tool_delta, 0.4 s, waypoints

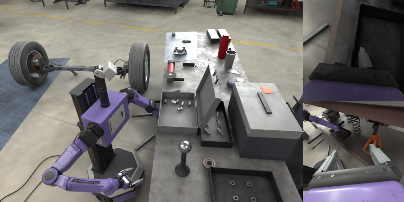R -138 1203 745, 66 44 60, 67 1 -74, 94. L 167 1626 1454, 7 78 63, 99 0 -11, 34. Camera 1933, -2 63 78, 100 3 0

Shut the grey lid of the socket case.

R500500500 L526453443498499503500
